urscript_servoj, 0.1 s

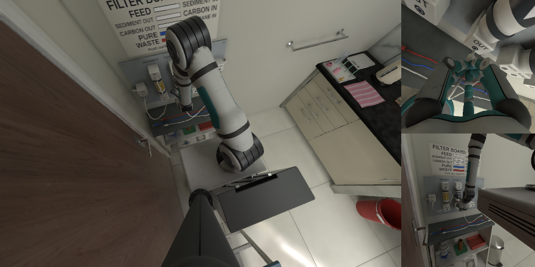R joints -18 48 125 23 -37 104, 590 109 188, 68 -3 -73, -26 -94 -21, 7, tips 0 -11 145, 10 -4 145, 6 8 145, -6 11 146, -13 -6 145. Torso joints 893. Base. Camera -4 171 1013, 34 -12 -93, -31 -95 0
servoj([-0.3107, 0.8344, 2.1862, 0.4078, -0.6431, 1.8099])
rq_move(244)
set_thumb([0.000, -0.011, 0.145])
set_index([0.010, -0.004, 0.145])
set_middle([0.006, 0.008, 0.145])
set_ring([-0.006, 0.011, 0.146])
set_little([-0.013, -0.006, 0.145])
set_torso([0.893])
set_base([0.000, 0.000, 0.0000])

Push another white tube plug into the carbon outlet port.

servoj([-0.3025, 0.8482, 2.1626, 0.4100, -0.6287, 1.8047])
rq_move(255)
set_thumb([0.000, -0.008, 0.143])
set_index([0.005, -0.002, 0.142])
set_middle([0.004, 0.005, 0.142])
set_ring([-0.003, 0.004, 0.142])
set_little([-0.007, -0.002, 0.142])
set_base([0.000, 0.000, 0.0001])
